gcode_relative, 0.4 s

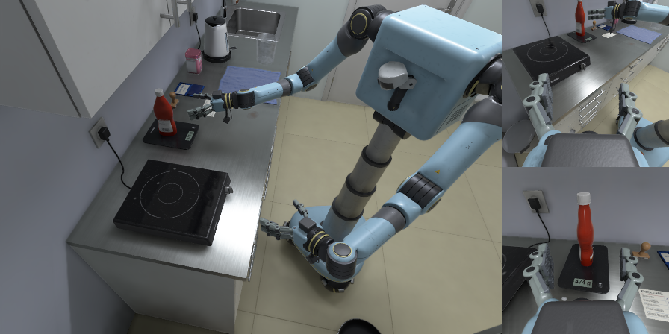R 576 -559 178, 80 -57 -20, -58 -81 0, 104. L 599 53 195, 4 -95 -32, -100 -4 -1, 104. Camera 948 358 916, -40 -52 -76, -82 57 5

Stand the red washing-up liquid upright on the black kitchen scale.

M2
